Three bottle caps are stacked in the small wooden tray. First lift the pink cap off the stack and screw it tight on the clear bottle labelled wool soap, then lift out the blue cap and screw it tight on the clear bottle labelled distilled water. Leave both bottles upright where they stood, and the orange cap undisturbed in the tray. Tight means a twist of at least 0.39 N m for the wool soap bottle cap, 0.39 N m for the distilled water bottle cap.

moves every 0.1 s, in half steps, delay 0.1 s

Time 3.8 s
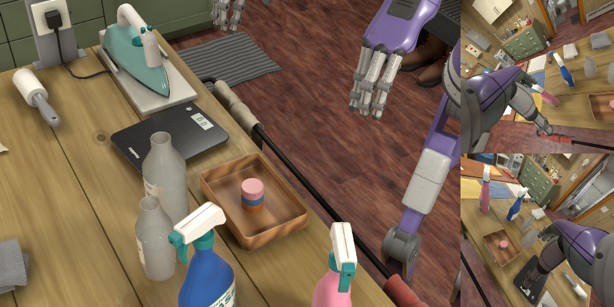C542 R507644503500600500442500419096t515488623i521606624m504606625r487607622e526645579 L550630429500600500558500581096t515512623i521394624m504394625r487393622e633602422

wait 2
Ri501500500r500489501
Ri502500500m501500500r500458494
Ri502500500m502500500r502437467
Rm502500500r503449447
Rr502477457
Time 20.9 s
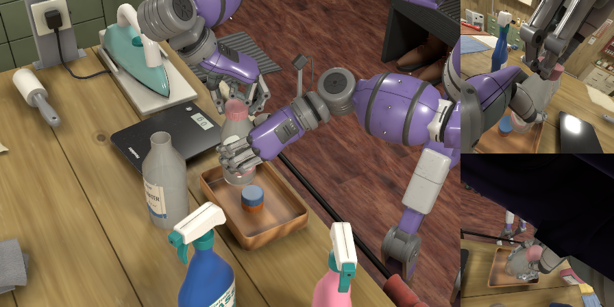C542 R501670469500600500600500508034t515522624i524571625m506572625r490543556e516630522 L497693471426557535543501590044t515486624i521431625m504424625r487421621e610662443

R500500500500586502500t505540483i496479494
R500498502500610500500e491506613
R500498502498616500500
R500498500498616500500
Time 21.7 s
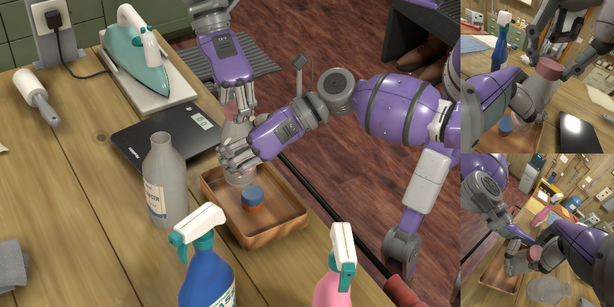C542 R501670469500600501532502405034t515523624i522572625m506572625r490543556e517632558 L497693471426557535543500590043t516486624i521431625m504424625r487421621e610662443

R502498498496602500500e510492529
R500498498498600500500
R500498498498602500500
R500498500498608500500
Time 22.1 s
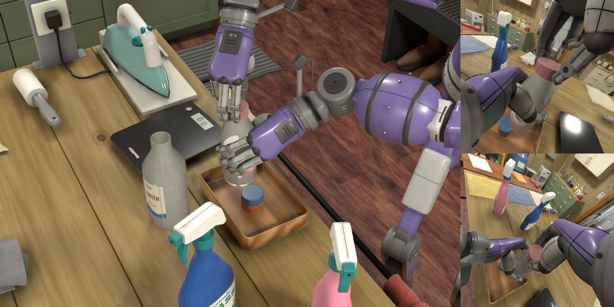C542 R501670469500600501460501408034t515523624i522572625m506572625r490543556e519631565 L497693471426558535543501590043t515486624i521431625m504424625r487421621e610662443

R498498500498610502500e482488441
R498498498500614502500
R498496498500616502500
R498494498498616502500e489484396
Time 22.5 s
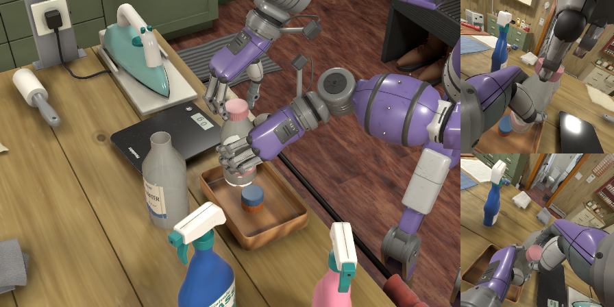C542 R501671469501600500407501463034t516523624i522572625m506572625r490543556e516629554 L497694471426558535543501590043t515486624i521431625m504424625r487421621e610662442

R500498500500614500500e497472398
R500498500500616500500t503539484m500479491e507450399
R500500500502614502500e516440407
R500494500502608502500e522438414
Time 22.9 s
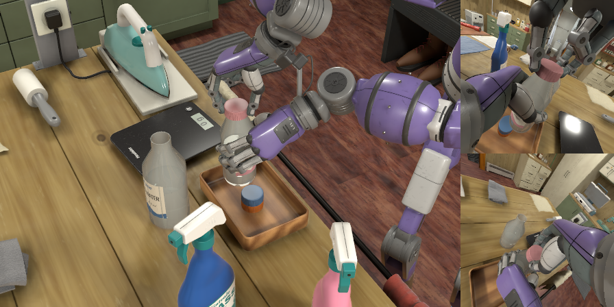C542 R501671469501600499406501533034t514523624i522572625m506572625r490543556e515623533 L497693471426557535543501590043t515487624i522432625m504424625r487421621e610662442

R500496502500588502500e520456437 Lt506458488i498523492r501507499
R500496502500570502500t514539485i498481494e519466453
R500496502500564500500t517540484e517474459
R500492500500554500500t521540484m498477490
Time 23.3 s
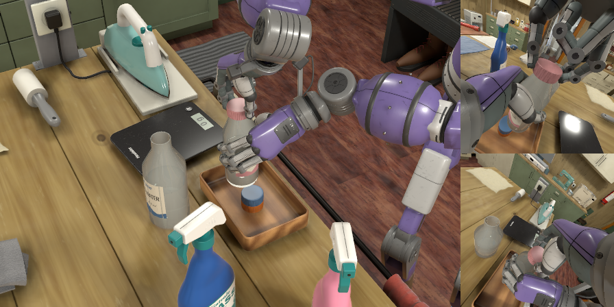C542 R501671469500600500453500588032t502524622i524568625m507573625r490543556e520614519 L497693471426558536544501590038t513484623i520435624m504427625r488422621e610662442

R500498500500540500500t525539484e509492479
R500498500500498500500t528539484e500500502 L500500500500500500500t510461489i500519494r500508499
Rt531540484m497476490e496504506
hold
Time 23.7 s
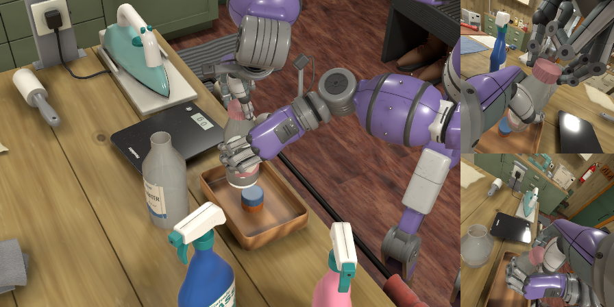C542 R500671469499600500477500597029t498525621i525566625m508573625r490543556e521612515 L497693471427557536545501589038t511484623i520435624m504427625r488421621e610661442

R500500500500506500500
Ri495484494
R500498500500508500500 Lt509465491i498517495m500511496r500507499
Lt504484498i499508498m500505498r500503500
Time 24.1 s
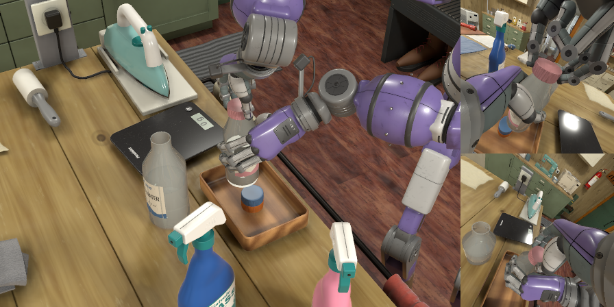C542 R501671469499600500469499595031t501524622i525566625m507573625r490543556e521612516 L497693471427557538547501589038t513484623i522435624m504427625r488422621e611661442

Lt500501500i501500500m500499500r500499500
Lt500501500i501499500
R498498500500506500500 Lt500501500i500498500m500497501r500498500
Rt515542481i497479493m500480491 Lt499500500i500499500m500497500r500497500
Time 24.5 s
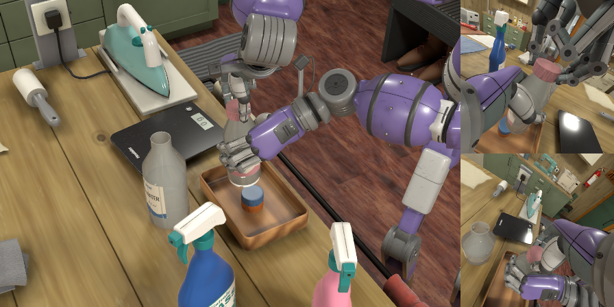C542 R501671469499600500471500596034t516522624i523571625m505571625r490543556e521612516 L497693471427557537546501589043t513488623i522433624m504427625r488421621e610661442

Rt504541482m500484493 Lt500502500i500498500m500495500r500495500
Rt498539484 Lt501508501i499485501m500490500r500491500
Rt493538485i500477493 Lt502512501i499477500m500487500r500487500
Rt491538485i501477493 Lt502508501i498476499r500492500
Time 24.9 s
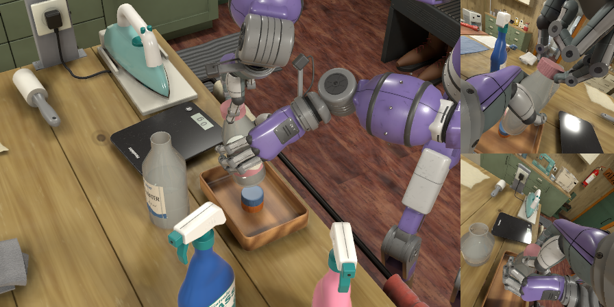C542 R501671469500600500472499596030t533524623i520572625m504566623r490543556e521612516 L497693470427558536545501589052t513490623i522426625m504421625r488416622e610661442

Rt489538485m502487494 Lt501502500i499487499m500494500r500497500
R502500500500498500500t488538485 Lt501498500i500500501r500502500
Lt500499500m500498500r500501500
R500498500500498500500t491539484m500484493 L514488493t500506501i500499501m500493500r500495500
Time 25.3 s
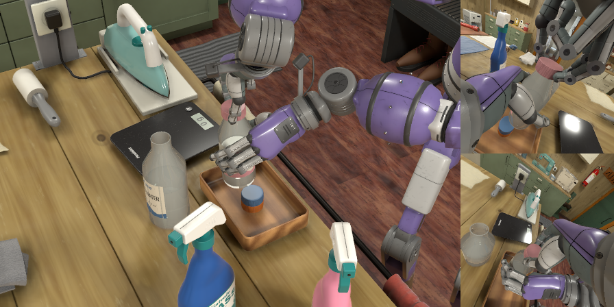C542 R501671469499600500472500596032t529523624i521572625m505568624r490543556e521612516 L497693471426557536545501590075t515498624i520404624m504410625r488408622e610661442

R500498500500498500500 L533474484t500508500i500495500m500492500r500492500
R493498478500482500500e509486487 L550460473
R481498451500458498500t498540483i499478493m501481492e518478467 L560454470
R471496424500440498500e521484455 L560452470i500499500e542476441
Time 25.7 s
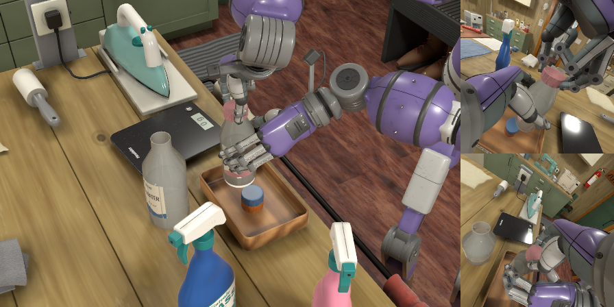C542 R500671467500600500467500594034t517523624i522572625m505571624r490543556e522612515 L503688468426557536544501590086t515504624i521403625m504403625r488402622e615660436

R466498410500432500500e521498451 L562452470e544474443
R458498405498426500500 L560450472e547474449
R448498409498424500500t509538485m499477492 L558454472e547476455
R435498420498424500500 L550460475e540478461
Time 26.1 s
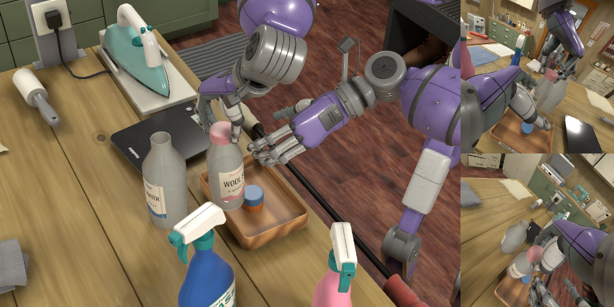C542 R494671452501600501433500574033t510523624i525570625m507573624r490543556e526610505 L514680463426557536544501590088t515504624i521401625m504402625r488401622e624655424

R421500431498422502500 L543468479e534482468
R410502440498424502500t509539484 L527478488e523488480
R406506446498428500500
R423528461498442500500
